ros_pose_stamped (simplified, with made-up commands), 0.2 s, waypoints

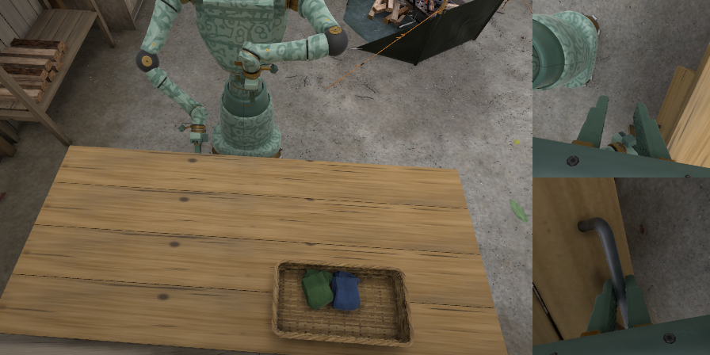R 514 -162 687, 75 0 -66, -66 -1 -75, 12. L 371 94 964, -3 0 -100, 100 0 -3, 31. Base. Camera 1256 191 1900, -48 -2 -88, -6 100 1
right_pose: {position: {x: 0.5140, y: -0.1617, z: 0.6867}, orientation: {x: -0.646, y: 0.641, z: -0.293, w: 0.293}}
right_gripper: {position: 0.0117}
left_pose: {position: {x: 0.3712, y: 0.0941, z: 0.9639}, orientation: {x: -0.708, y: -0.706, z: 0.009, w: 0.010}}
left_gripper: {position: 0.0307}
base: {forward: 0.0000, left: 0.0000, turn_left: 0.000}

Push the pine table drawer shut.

right_pose: {position: {x: 0.5240, y: -0.1599, z: 0.6896}, orientation: {x: -0.647, y: 0.636, z: -0.297, w: 0.298}}
right_gripper: {position: 0.0000}
left_pose: {position: {x: 0.3718, y: 0.0943, z: 0.9635}, orientation: {x: -0.708, y: -0.706, z: 0.010, w: 0.011}}
base: {forward: -0.0003, left: 0.0000, turn_left: -0.001}
